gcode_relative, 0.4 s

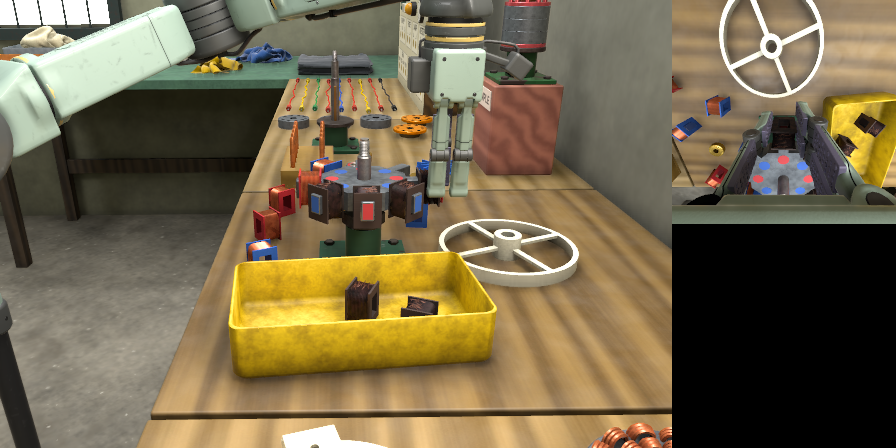R 752 135 114, 0 0 -100, 13 -99 0, 29. Base. Camera 708 -534 328, -12 92 -38, 99 12 -1

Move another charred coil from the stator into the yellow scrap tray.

G91 G1 X37.0 Y5.3 Z18.5 A0.0 B0.0 C0.0 S20.2
